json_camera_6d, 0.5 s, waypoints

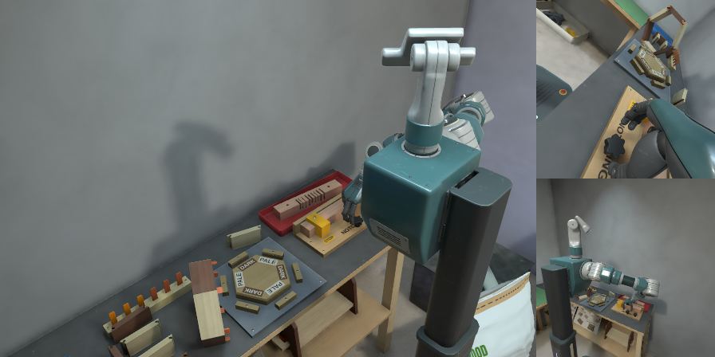R 305 125 1711, 5 81 59, -76 41 -50, 59, tips 15 10 124, 24 84 125, 6 84 125, -10 40 66, -22 39 60. Base. Camera 1186, -5 -81 -59
{"arm": {"position": [0.305, 0.125, 1.711], "rotation": [0.650, 0.419, -0.634, -0.758, 0.414, -0.503], "gripper": 0.059, "thumb": [0.015, 0.010, 0.124], "index": [0.024, 0.084, 0.125], "middle": [0.006, 0.084, 0.125], "ring": [-0.010, 0.040, 0.066], "little": [-0.022, 0.039, 0.060]}, "base": [0.000, 0.000, 0.000]}

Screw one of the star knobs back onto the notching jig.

{"arm": {"position": [0.306, 0.131, 1.716], "rotation": [0.620, 0.435, -0.653, -0.783, 0.398, -0.478], "gripper": 0.049, "thumb": [0.015, 0.015, 0.124], "index": [0.024, 0.078, 0.125], "middle": [0.006, 0.078, 0.125], "ring": [-0.010, 0.040, 0.066], "little": [-0.021, 0.039, 0.060]}, "base": [0.000, 0.000, 0.000]}
